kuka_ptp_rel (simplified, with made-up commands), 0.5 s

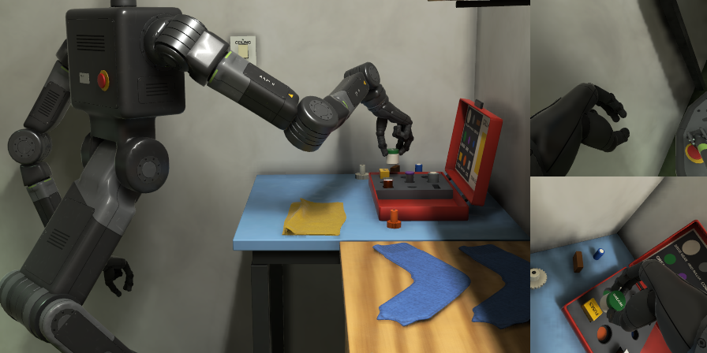R joints 46 35 -35 83 27 -78 39, 598 -308 902, -1 0 -100, 96 -27 -1, 27, tips 14 25 124, 23 67 125, 6 67 125, -10 42 56, -22 42 51. L joints -31 20 -37 58 -112 -47 152, 72 254 488, 28 5 -96, -95 -16 -28, 16, tips 15 -31 124, 23 -62 125, 7 -63 125, -10 -40 66, -21 -39 59. Torso joints 327. Base. Camera -880 -1613 1274, 61 76 -22, 78 -63 -2

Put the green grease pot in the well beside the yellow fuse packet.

R: PTP_REL {A1 0.85, A2 -2.64, A3 -0.26, A4 -10.14, A5 -1.48, A6 6.87, A7 -1.96}
R: GRIP(12.7)
L: GRIP(16.7)
